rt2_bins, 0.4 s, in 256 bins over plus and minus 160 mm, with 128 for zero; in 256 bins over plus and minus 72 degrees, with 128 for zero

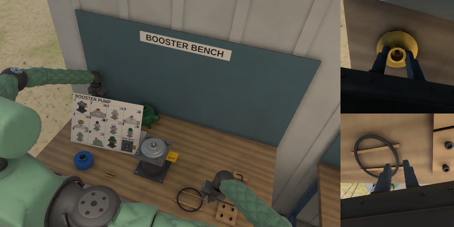R 515 -504 805, 0 26 -97, 0 -97 -26, 24. L 969 367 767, 0 0 -100, 0 -100 0, 35. Base. Camera -151 -510 1997, 68 22 -70, 34 -94 4

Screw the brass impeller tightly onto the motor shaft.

0 128 128 128 128 128 128 198 127 126 139 128 128 129 255 128 128 128
